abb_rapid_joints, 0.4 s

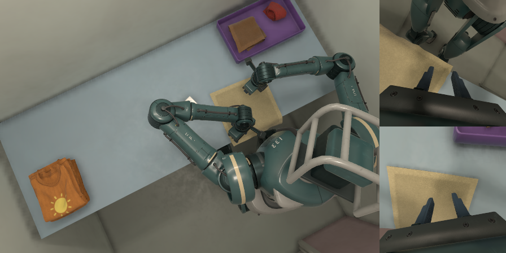R joints 72 17 -81 106 72 -97 57, 384 -2 872, 4 2 -100, 48 -88 0, 44. L joints 93 36 -110 142 92 -70 -48, 186 103 869, -28 -5 -96, -47 88 9, 44. Torso joints 361. Base. Camera 129 351 2061, 13 -4 -99, -25 -97 0
T_ROB_R: MoveAbsJ [71.7,17.2,-81.1,106.2,71.5,-96.5,57.3], vmax, fine, tool0;
T_ROB_R: g_MoveTo 43.9;
T_ROB_L: MoveAbsJ [92.6,36.2,-110.2,142.2,91.8,-70.0,-48.2], vmax, fine, tool0;
T_ROB_L: g_MoveTo 43.7;
Set_torso [360.9];
Set_base [0.0,0.0,0.0];

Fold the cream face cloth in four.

T_ROB_R: MoveAbsJ [69.2,11.9,-81.7,97.8,66.5,-94.6,68.6], vmax, fine, tool0;
T_ROB_L: MoveAbsJ [92.7,35.2,-109.8,141.4,91.6,-70.5,-54.0], vmax, fine, tool0;
Set_base [0.0,0.1,0.0];
